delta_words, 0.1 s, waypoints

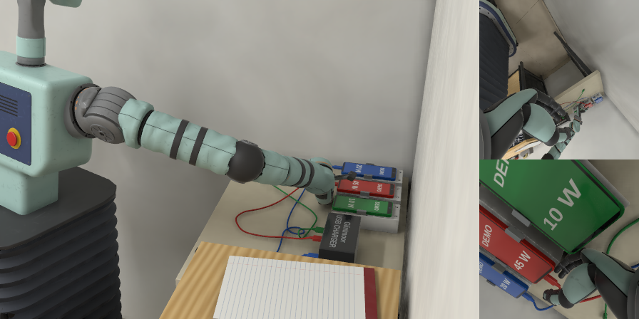R 267 907 1763, 33 5 94, -12 99 -1, 32, tips 13 17 104, 18 62 105, 4 61 105. L -316 760 1926, 94 -31 -12, -26 -92 31, 22, tips 13 -22 104, 17 -56 106, 4 -57 105. Base. Camera 955, 1 43 90, 100 -2 0

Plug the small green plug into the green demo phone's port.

R left 5 up 5 near 14 tipright 1 close 1t500500500i500500500m500501500 L right 0 tipaway 0t500500500i500500500m500501500 B500500501
